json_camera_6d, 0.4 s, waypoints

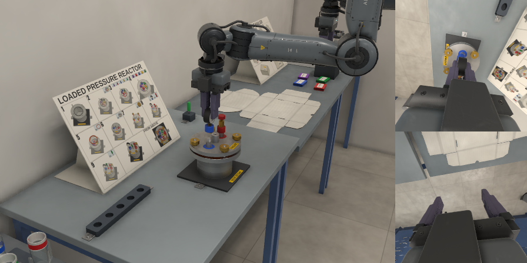R 476 -310 1616, -1 90 43, 47 -38 80, 94. L 35 -52 1202, -1 90 43, -87 -22 44, 17. Base. Camera 1510, 1 -90 -43
{"right": {"position": [0.476, -0.310, 1.616], "rotation": [-0.885, -0.209, 0.417, 0.466, -0.376, 0.801], "gripper": 0.094}, "left": {"position": [0.035, -0.052, 1.202], "rotation": [-0.489, 0.372, -0.789, -0.872, -0.218, 0.438], "gripper": 0.017}, "base": [0.000, 0.000, 0.000]}

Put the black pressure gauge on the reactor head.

{"right": {"position": [0.476, -0.311, 1.617], "rotation": [-0.885, -0.209, 0.417, 0.466, -0.376, 0.801], "gripper": 0.094}, "left": {"position": [0.028, -0.034, 1.202], "rotation": [-0.458, 0.373, -0.807, -0.889, -0.204, 0.410], "gripper": 0.000}, "base": [0.000, 0.000, 0.000]}
